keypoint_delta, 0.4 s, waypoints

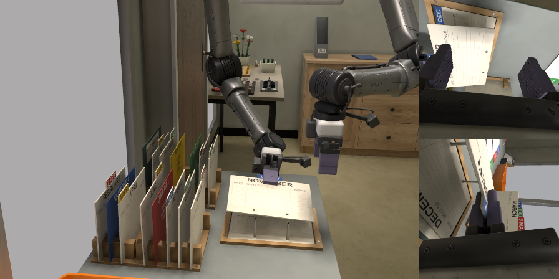R 161 490 1081, -10 21 -97, 7 -97 -22, 2. L 265 377 956, 0 100 0, -12 0 -99, 94. Camera 593, 0 32 95, 100 0 0

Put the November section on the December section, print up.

R510512501497495500493504502 L500500500
